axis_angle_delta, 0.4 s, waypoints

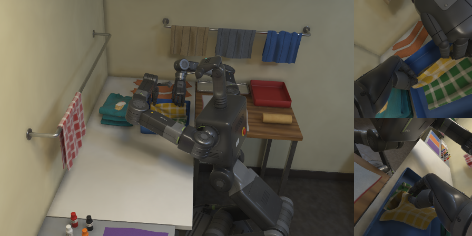R 345 -233 118, 0 0 -100, -36 93 0, 0, tips 15 38 124, 23 53 126, 5 51 127, -13 48 122, -28 49 109. L 487 -177 117, 0 1 -100, -36 93 1, 0, tips 14 -38 125, 17 -52 126, 4 -50 125, -12 -47 121, -28 -49 109. Base. Camera -355 1490 1246, 32 -77 -55, -91 -41 4

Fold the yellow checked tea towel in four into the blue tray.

right position: -0.4 0.9 -0.8; rotation: -0.03 0.78 -0.63 0.2; thumb: 0.2 2.3 -0.9; index: -0.3 -1.4 -0.6; middle: 0.0 -0.9 -0.5; ring: 0.0 -0.1 0.0; little: 0.0 0.0 0.0
left position: -0.2 0.9 -0.7; rotation: 0.17 -0.83 0.53 0.2; thumb: 0.3 -2.7 -1.1; index: 0.2 1.6 -0.7; middle: 0.1 0.6 -0.3; ring: 0.0 0.0 0.0; little: 0.0 -0.1 0.0
base: 0.0 0.0 0.0
